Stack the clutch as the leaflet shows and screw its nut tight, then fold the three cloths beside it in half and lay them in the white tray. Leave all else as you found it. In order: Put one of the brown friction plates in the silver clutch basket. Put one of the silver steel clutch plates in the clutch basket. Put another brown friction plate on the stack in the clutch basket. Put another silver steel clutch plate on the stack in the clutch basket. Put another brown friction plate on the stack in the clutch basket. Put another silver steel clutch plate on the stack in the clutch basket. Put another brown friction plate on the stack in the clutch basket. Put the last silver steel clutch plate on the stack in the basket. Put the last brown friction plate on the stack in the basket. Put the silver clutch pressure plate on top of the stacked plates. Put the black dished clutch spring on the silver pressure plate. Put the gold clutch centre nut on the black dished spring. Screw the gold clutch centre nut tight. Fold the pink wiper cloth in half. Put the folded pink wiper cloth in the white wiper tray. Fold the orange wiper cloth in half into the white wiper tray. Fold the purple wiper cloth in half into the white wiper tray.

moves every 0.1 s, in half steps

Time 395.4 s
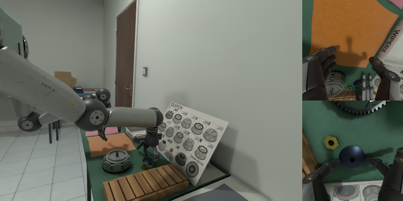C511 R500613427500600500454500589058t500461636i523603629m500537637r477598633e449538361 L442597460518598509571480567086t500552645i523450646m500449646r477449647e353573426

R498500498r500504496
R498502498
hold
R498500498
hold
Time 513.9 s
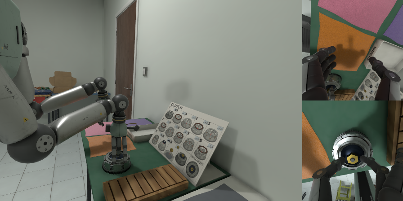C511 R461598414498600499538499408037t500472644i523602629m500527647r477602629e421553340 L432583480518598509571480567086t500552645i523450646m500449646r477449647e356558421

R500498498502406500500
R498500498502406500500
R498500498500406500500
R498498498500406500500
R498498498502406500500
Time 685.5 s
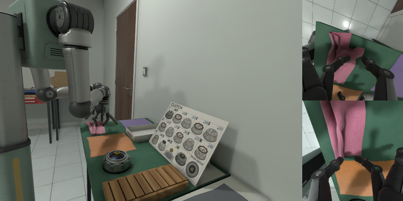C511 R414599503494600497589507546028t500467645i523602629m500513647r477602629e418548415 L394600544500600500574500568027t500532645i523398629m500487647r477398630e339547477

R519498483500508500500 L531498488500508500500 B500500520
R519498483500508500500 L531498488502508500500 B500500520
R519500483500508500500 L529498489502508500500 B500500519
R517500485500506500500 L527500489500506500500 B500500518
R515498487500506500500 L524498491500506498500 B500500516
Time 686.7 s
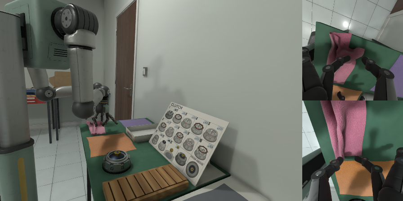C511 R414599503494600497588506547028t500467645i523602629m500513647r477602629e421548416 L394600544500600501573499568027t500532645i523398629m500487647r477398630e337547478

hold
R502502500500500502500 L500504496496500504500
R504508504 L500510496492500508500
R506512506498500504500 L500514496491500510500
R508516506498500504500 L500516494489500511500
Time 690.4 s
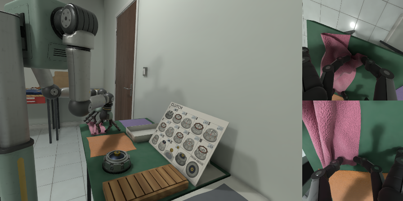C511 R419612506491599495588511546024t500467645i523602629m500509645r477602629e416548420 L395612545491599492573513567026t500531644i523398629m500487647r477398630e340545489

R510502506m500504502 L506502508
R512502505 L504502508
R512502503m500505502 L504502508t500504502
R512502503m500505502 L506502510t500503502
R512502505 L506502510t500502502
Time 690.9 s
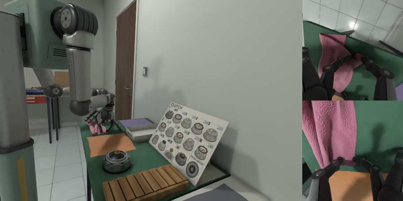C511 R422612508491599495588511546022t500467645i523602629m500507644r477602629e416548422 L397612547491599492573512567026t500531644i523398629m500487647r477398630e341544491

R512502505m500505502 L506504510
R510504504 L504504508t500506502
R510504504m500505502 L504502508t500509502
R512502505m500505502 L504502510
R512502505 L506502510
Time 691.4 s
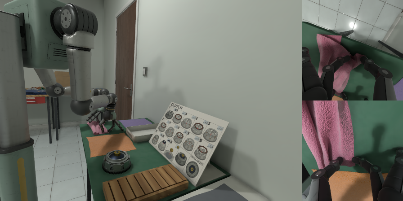C511 R424612509491599495588511546021t500467645i523602629m500505643r477602629e416547424 L399612549491599492573512567024t500529645i523398629m500487647r477398630e343543494

R510502506 L506504508t500508501
R510502504m500505502 L504504506t500507501
R508504504 L504502506t500506500
R506502502
R506502502m500505502 L502502502t500506500
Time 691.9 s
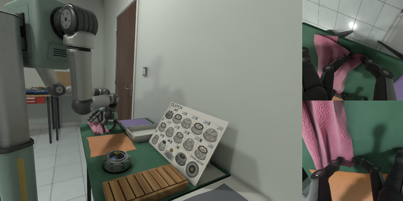C511 R426612510490599495588511546021t500466645i523602629m500505643r477602629e417547425 L400612551491599492573513567025t500530645i523398629m500487647r477398630e344542496

Lt500506500
Lt500508501
Lt500508501
hold
Lt500506501
L500502500t500504502
Lt500502502
L502502498498494500500t500501502
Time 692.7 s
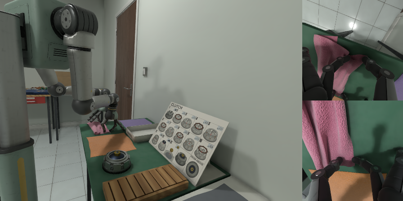C511 R427613510490599495588511546022t500466645i523602629m500505642r477602629e417547425 L400611551491599492573512567028t500533645i523398629m500487647r477398630e344542496

L502504498498488500500t500501501
L502504496498486502500t500501500
L502504496498484502500
L502504496498484500500t500502499
L502502496498484500500t500503499
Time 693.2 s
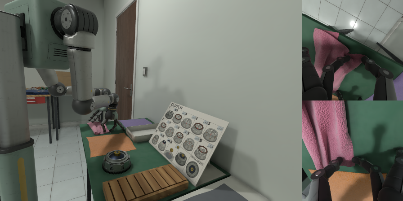C511 R427613510490599495588511546022t500466645i523602629m500505642r477602629e417547425 L401611551492599490564513576026t500532645i523398629m500487647r477398630e345542495

L502502494498482502500t500504499
L502502496500482502500
L502502496500484500500
L502502496498484500500t500503502
L502502496498484500500t500500502
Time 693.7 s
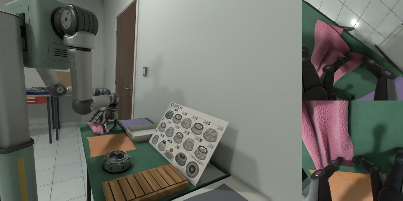C511 R427613510490599495588511546022t500466645i523602629m500505642r477602629e417547425 L402612550493599488551514585028t500533644i523398629m500488647r477398630e346542494

Rm500505502 L502504494500484500500t500498502
L502504494502484500500
L500506494504488500500t500498501
L498508494508494496500
L496506492510498496500
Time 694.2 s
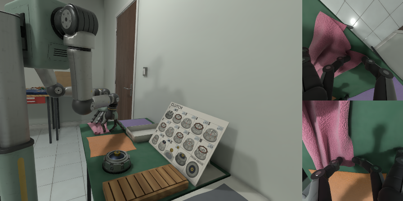C511 R427613510490599495588511546022t500466645i523602629m500505642r477602629e417547425 L403612550497600492542509591026t500532646i523398629m500488647r477398630e343543492

L496504494508500498500t500501500
Lt500501499
L498502498500500500500t500502499
L498502498t500502499
L498502498t500502499
hold
L498502498
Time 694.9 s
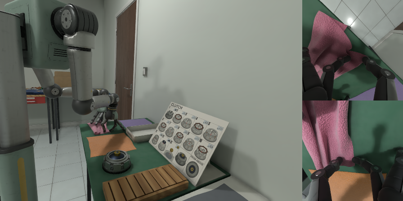C511 R427613510490599495588511546022t500466645i523602629m500505642r477602629e417547425 L402612549498600496542505591027t500534644i523398629m500488646r477398630e340544491

Lt500500501
Lt500499501
Lt500498501
Lt500498501
Lt500498501
hold
Lt500493499
Lt500492499
hold
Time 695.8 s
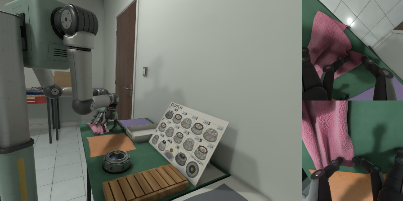C511 R427613510490599495588511546022t500466645i523602629m500505642r477602629e417547425 L402612549498600496542504591025t500530645i523398629m500488647r477398630e340544491

hold
Lt500495499
Lt500495499
Lt500495499
Lt500495499
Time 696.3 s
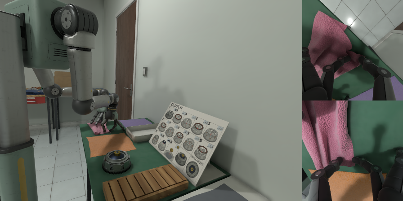C511 R427613510490599495588511546022t500466645i523602629m500505642r477602629e417547425 L402612549498600496542505591017t500524644i523398629m500488646r477398630e340544491

Lt500496499
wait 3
Rt500504501
Rt500508499
hold
Rt500509499
hold
Rt500507499
Rt500507499
Rt500507499
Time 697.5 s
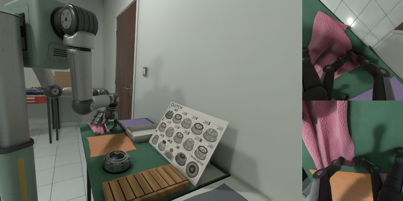C511 R426612510490599495588511546018t500471645i523602629m500507643r477602629e417547425 L402612549498600495542505591014t500521643i523398629m500489646r477398630e340544491

Rt500507499
Rt500507499
Rt500507499
Rt500507499
Rt500507499
Rt500510498m500504502
hold
L500502498
R502502500t500509498
Rt500509498
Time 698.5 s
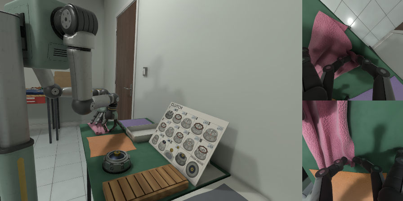C511 R426612510490599495588511546010t500479644i523602629m500507643r477602629e417547425 L402612549498600495542505591014t500521643i523398629m500489646r477398630e340544491

Rt500509498
Rt500508498
Rt500508498
Rt500508498
Rt500508498
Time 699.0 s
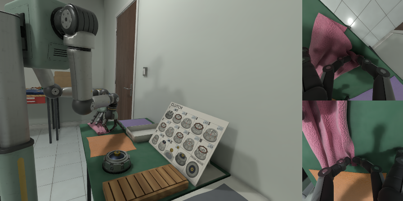C511 R427612510491599495588511546002t500487643i523602629m500507643r477602629e417547425 L402612549498600495542505591014t500521643i523398629m500489646r477398630e340544491

Rt500508498 Lt500495501
Rt500508498 Lt500494500
Rt500508498 Lt500492498
Rt500508497 Lt500491497
Rt500509497 Lt500491497
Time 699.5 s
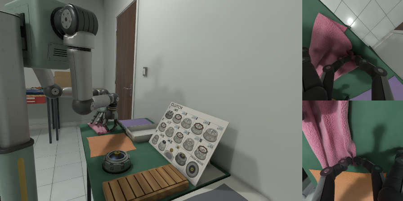C511 R427612510491599495588510546001t500490643i523602629m500509643r477602629e417547425 L402612549498600495542505591006t500512642i523398629m500489646r477398630e340544491

Lt500492498
Rt500509497 Lt500493498
Rt500509496 Lt500493498
Rt500509496 Lt500493498
Rt500509496 Lt500493497
Lt500492497
Lt500492497
Rt500509496 L498502498
Rt500501501 Lt500492496
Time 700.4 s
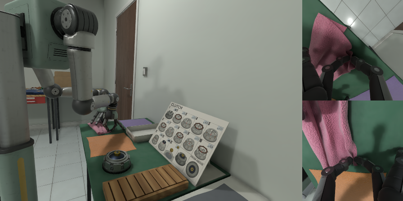C511 R427612510491599495588510546001t500492643i523602629m500510644r477602629e417547425 L402612549498600496542505591000t500503641i523398629m500486647r477398630e340544491

Rt500510495 Lt500492496
Lt500492496
Rt500511494
hold
Rt500510495
hold
hold
hold
hold
Lt500498500m500507498
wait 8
Rt500505499m500496500
hold
hold
Rt500505498m500495499
hold
hold
hold
hold
hold
R500504498 L498502496
R500502498 L498498496
R498500496 L498496498
R498496496 L498494498
R498492496 L498490498
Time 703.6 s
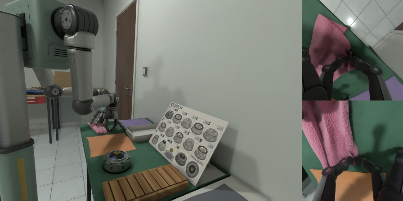C511 R426612510491599495588510546000t500492643i523602629m500510644r477602629e417547425 L402612549498600495542505591000t500503641i523398629m500485647r477398630e340544490

R496486496 L498486496
R494482494 L498480496
R494480494 L498478498
R494478496 L498478498
R494476496 L498478498
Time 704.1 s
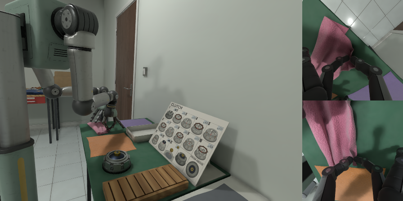C511 R425607509491599495588510546000t500492643i523602629m500510645r477602629e418547423 L402607549498600495542505591000t500503642i523398629m500485647r477398630e341544489

R494476496 L498478496
R494476496 L498476496
R494478496 L498478496
R496480496 L496480498
R496486496 L498484498
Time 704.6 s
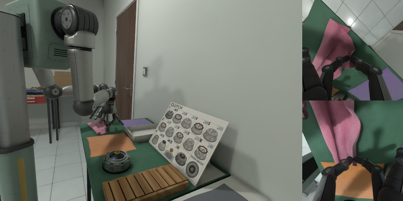C511 R424601509491599495588510546000t500492643i523602629m500510645r477602629e419548422 L401601549498600495542505591000t500503642i523398629m500485647r477398630e343545486

R496490498 L500488498
R498494498
hold
hold
hold
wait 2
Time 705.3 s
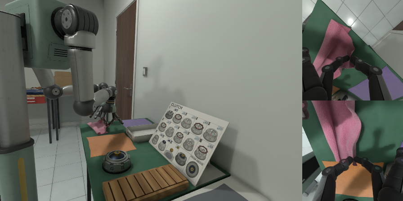C511 R423600509491599495588510546000t500492643i523602629m500510645r477602629e419548422 L401600549498600495542505591000t500503642i523398629m500485647r477398630e343544486

R498492496502500498500 L496492500502502498500e490502498
R498484496502500496500 L496484500502506498500
R496478494502500496500 L494480500504508496500
R496474494504502494500 L494476500504510496500
R496474494504502494500 L492474500504510496500
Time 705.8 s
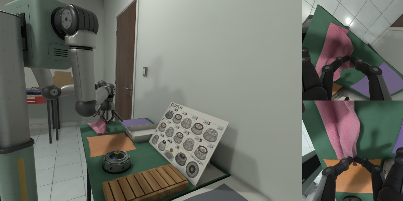C511 R423595508495600498589505546000t500492643i523602629m500510645r477602629e423548420 L400595549501600498548501588000t500503642i523398629m500485647r477398630e342545484

R496472494504500494500 L494474500504510498500
R496472494504500494500 L494474502504510498500
R496474494504500494500 L492472502504510496500
R494474494504500494500 L492474502504510496500
R494472494504500494500 L492476500504510498500
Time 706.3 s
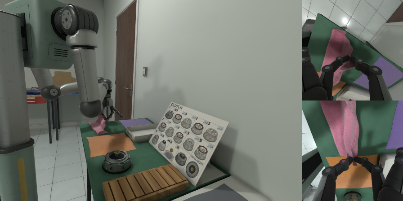C511 R421588507501600501589498546000t500492643i523602629m500510645r477602629e429548419 L398588550504600501556497583000t500503642i523398629m500485647r477398630e343545481

R496472494502500494500 L492474500504510498500
R500498498500500500500 L500498498500500500500
L502510498
hold
hold
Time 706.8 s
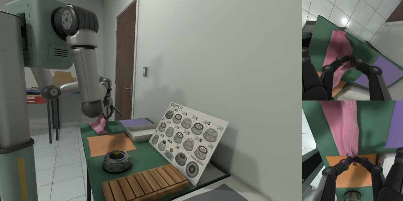C511 R422587507502600501589498546000t500492643i523602629m500510645r477602629e430548419 L398588550504600502557496582000t500503642i523398629m500485647r477398630e343545481

hold
hold
hold
hold
R498500500 L498498498 B500500499
R494500502500498500500 L494498500500498500500 B500500497
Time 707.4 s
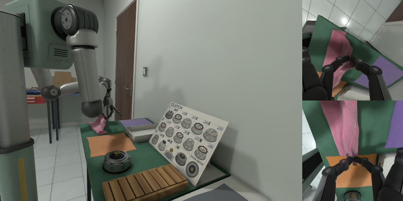C511 R422587507502600501589498546000t500492643i523602629m500510645r477602629e430548419 L398588550504600502557496582000t500503642i523398629m500485647r477398630e343545481

R490498504 L488498503 B500500494
R488498505500496500500 L482498503500496500500 B500500491
R486498507500494500500 L478500503500494500500 B500500488
R485498511500494500500 L474500505500494500500 B500500486
R483498513502494500500 L472498507500494500500 B500500484
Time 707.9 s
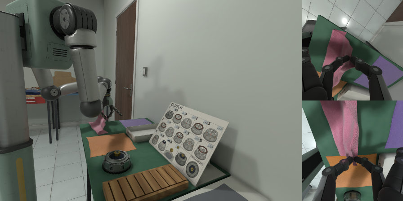C511 R421587507502600501589498546000t500492643i523602629m500510645r477602629e429547419 L398588550504600501557496582000t500503642i523398629m500485647r477398630e344546480

R479498513502494500500 L468498508500494500500 B500500482
R477498513500492500500 L464498506500492500500 B500500480
R475498515500492500500 L462500508502492500500 B500500479
R475500515500492500500 L462498510502492500500 B500500478
R475500515500492500500 L460498510500490502500 B500500478
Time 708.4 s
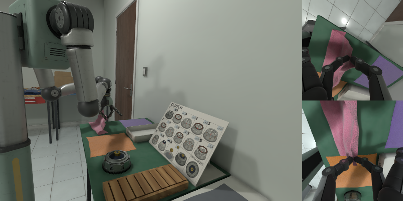C511 R421587506502600501589498546000t500492643i523602629m500510645r477602629e426547418 L398588550505600502557496582000t500503642i523398629m500485647r477398630e345546479

R475498517500490500500 L460498508500490502500 B500500478
R475498515500490500500 L462500508500492500500 B500500478
R475498515502492500500 L464498508500492500500 B500500479
R477498513502492500500 L464498508500492500500 B500500480
R479498513500492500500 L466500508500492500500 B500500481
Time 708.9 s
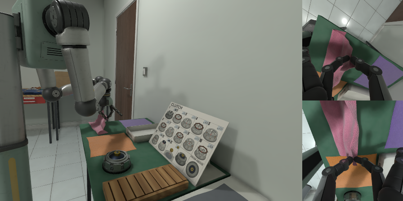C511 R421587507502600502589497546000t500492643i523602629m500510645r477602629e423546417 L398588550504600502557496582000t500503642i523398629m500485647r477398630e347547478

R483498511500494500500 L472498505500494500500 B500500483
R484498509500496502500 L476498505500494500500 B500500486
R486500507500496502500 L480498503 B500500488
R488500505500496500500 L484498503500496500500 B500500491
R492498502 L488498501 B500500493
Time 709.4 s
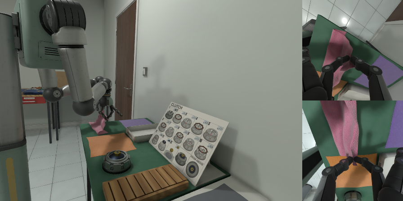C511 R422587506502600501589498546000t500492643i523602629m500510645r477602629e421546417 L398588550504600501557496582000t500503642i523398629m500485647r477398630e349547477

R496498500
hold
hold
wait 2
R502496498 L500496500
R506494500500498500500 L502492500
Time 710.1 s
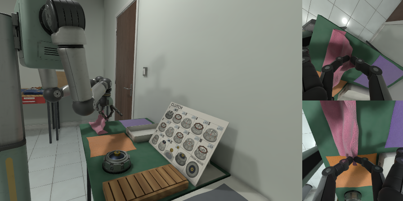C511 R422587506502600501589498546000t500492643i523602629m500510645r477602629e421545417 L398587550504600501557496582000t500503642i523398629m500485647r477398630e349547477

R510490502500496498500 L506490502
R512488503500496498500 L508488504
R514484505500494496500 L508486504
R518482505500494496500 L510482504500500498500
R520480505500494496500 L512480503500498496500
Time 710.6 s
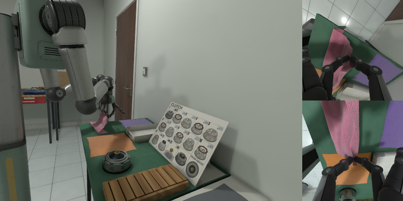C511 R426583508504600501587496550000t500492643i523602629m500510645r477602629e423545419 L401584552505600501557496582000t500503642i523398629m500485647r477398630e352546478

R520480507500494496500 L512478503e506498510
R520478507500494496500 L512478503502498498500e503500512
R518478507500492496500 L510478506502498496500e504500510
R518478507502494494500 L510478504500498496500e506500508
R518476507502494494500 L510476502502498496500e504498506
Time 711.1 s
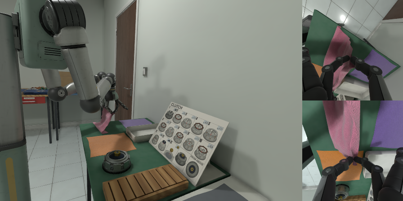C511 R432577511509600502583491555000t500492643i523602629m500510645r477602629e427543423 L404578554509600502555494583000t500503642i523398629m500485647r477398630e354546480

R518478505500494494500 L508476502502496494500e504498504
R516476505500494494500 L508476500502496494500e504500504
R516476507502494494500 L508476500502496494500e504500504
R516476507502494494500 L508476500500496494500e504498504
R518476505500494494500 L508476500500496494500e504498506
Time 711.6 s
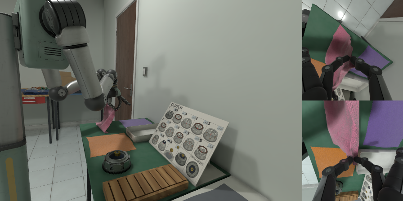C511 R437571513515599503579487560000t500493643i523602629m500510645r477602629e431542425 L407572554514599503551490585000t500503642i523398629m500485647r477398630e355546481

R516476503500494494500 L508476500502496494500e504500504
R516476505500494494500 L506474498502496494500e504500504
R516476505500494494500 L506474498500494494500e504498506
R516476503500494494500 L506474498500494494500e502498506
R516474503500494494500 L506474496500496494500e502500506
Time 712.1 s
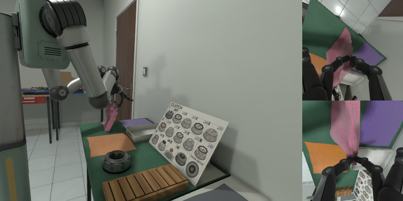C511 R442565515520598503574483564000t500493643i523602629m500510645r477602629e435539428 L409565554520598504547487587000t500503642i523398629m500485647r477398630e355546481

R516474503500492492500 L506474496500496494500e502500504
R514476503500492494500 L506474496502494494500e502500504
R510482502500496496500 L506476494502494494500e504500502
R504490498500498498500 L504478494500494494500e506498500
R502496498 Le506498502
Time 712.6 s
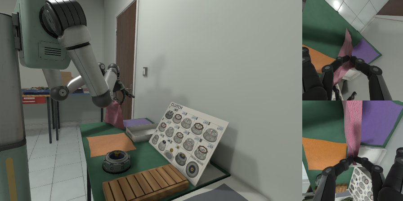C511 R444561516524597504571480568000t500493643i523602629m500510645r477602629e438538430 L411559554525597506541484590000t500503642i523398629m500485647r477398630e356546482

hold
L500498498
L500498498
hold
hold
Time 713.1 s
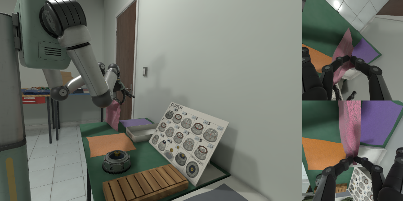C511 R445561516524597504571480568000t500493643i523602629m500510645r477602629e438538430 L411559554525597506541484590000t500503642i523398629m500485647r477398630e356546482

hold
hold
hold
hold
hold
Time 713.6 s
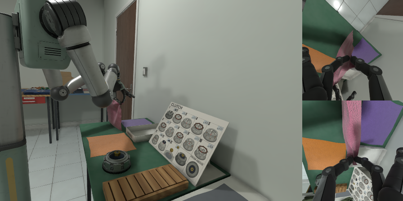C511 R445561516524597504571480568000t500493643i523602629m500510645r477602629e438538430 L411559554525597506541484590000t500503642i523398629m500485647r477398630e356546482

hold
hold
hold
hold
hold
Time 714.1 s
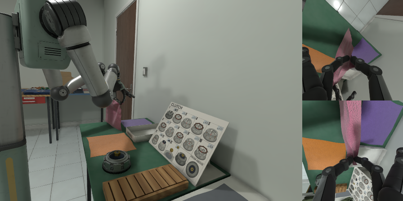C511 R445561516524597504571480568000t500493643i523602629m500510645r477602629e438538430 L411559554525597506541484590000t500503642i523398629m500485647r477398630e356546482

hold
hold
hold
hold
hold
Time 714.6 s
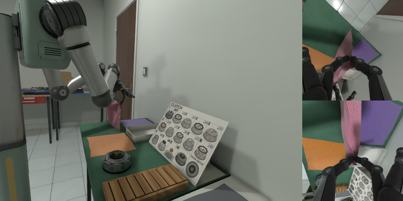C511 R445561516524597504571480568000t500493643i523602629m500510645r477602629e438538430 L411559554525597506541484590000t500503642i523398629m500485647r477398630e356546482

hold
hold
hold
hold
hold
